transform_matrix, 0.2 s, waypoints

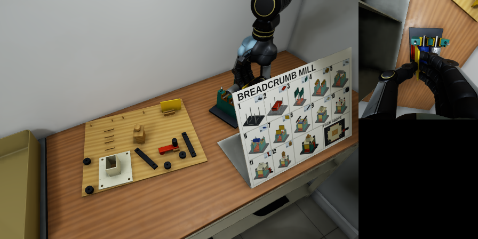R 660 -160 166, 5 0 -100, 97 24 4, 0, tips 0 -12 175, 30 9 178, 0 9 178, -30 10 178. Base. Camera 220 311 653, 62 -25 -74, -45 -89 -8
matrix: -0.237 0.971 0.046 0.660 0.972 0.237 0.002 -0.160 -0.009 0.045 -0.999 0.166; gripper: 0.000; thumb: 0.000 -0.012 0.175; index: 0.030 0.009 0.178; middle: 0.000 0.009 0.178; ring: -0.030 0.010 0.178
base: 0.000 0.000 0.000

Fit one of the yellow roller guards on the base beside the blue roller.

matrix: -0.239 0.962 0.129 0.654 0.971 0.237 0.030 -0.162 -0.001 0.132 -0.991 0.162; thumb: 0.000 0.013 0.162; index: 0.030 -0.004 0.172; middle: 0.000 -0.005 0.172; ring: -0.030 -0.004 0.172
base: 0.000 0.000 0.001
